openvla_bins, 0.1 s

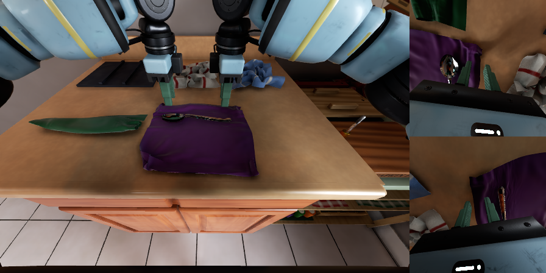R 57 -110 393, 0 66 75, -2 75 -66, 31. L -102 -114 397, -2 66 75, 4 -75 66, 29. Base. Head 0 49. Camera 1157, 0 -66 -75

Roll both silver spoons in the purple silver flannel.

128 130 130 128 128 128 71 128 130 130 128 128 128 66 128 128 128 128 128
